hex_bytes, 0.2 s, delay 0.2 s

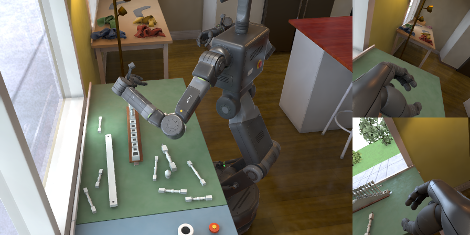R 168 816 1890, -32 50 -81, -93 0 37, 24, tips 15 27 124, 24 66 125, 6 66 125, -10 40 66, -22 39 59. L -175 816 1416, 67 50 54, 62 0 -78, 30, tips 15 -25 124, 24 -69 126, 6 -69 125, -10 -40 66, -21 -39 59. Base. Camera 1893, 0 59 80, 100 0 0

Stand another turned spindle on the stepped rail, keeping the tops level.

800800800800800800BEF80080080080080080080080080080080080080080080067A8B270F86870673DB6A80083180D8007DC80D8007E680D80080081780D80080D800800800
